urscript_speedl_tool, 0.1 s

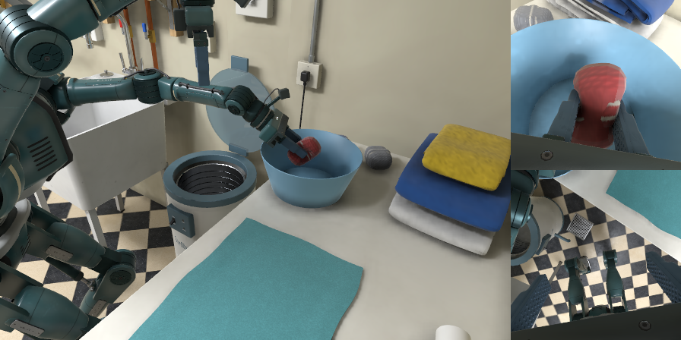R -104 211 703, 0 100 0, 18 0 -98, 110. L 133 453 816, 80 58 -15, -20 2 -98, 35. Camera 1433, 1 54 84, 100 -2 0

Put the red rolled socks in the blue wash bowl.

speedl(in_tool([0.000, 0.000, 0.000, 0.00, 0.00, 0.00]), a=5) # right
rq_move(0) # right
speedl(in_tool([-0.043, 0.003, 0.111, 0.00, 0.00, 0.00]), a=5) # left
rq_move(177) # left
